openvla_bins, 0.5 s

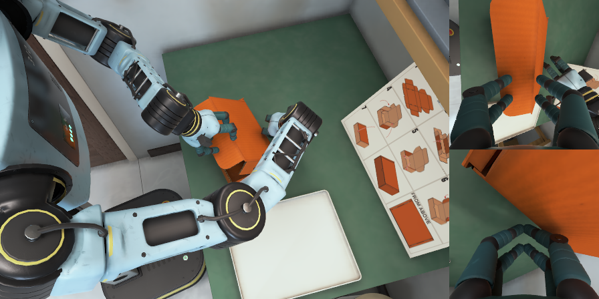R 145 -56 945, -10 2 99, -95 -30 -9, 0, tips 19 -7 131, 19 6 131, -19 6 131, -19 -7 131. L -10 -30 812, 46 18 87, 77 -56 -29, 37, tips 19 26 131, 19 -26 131, -19 -27 131, -19 26 131. Base. Camera 901, -4 -43 -90

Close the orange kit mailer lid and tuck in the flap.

128 128 128 128 128 128 0 128 127 128 128 129 128 128 129 129 128 128 128 137 133 148 128 128 128 84 128 128 128 128 128 128 128 129 129 128 128 128 128 128 128
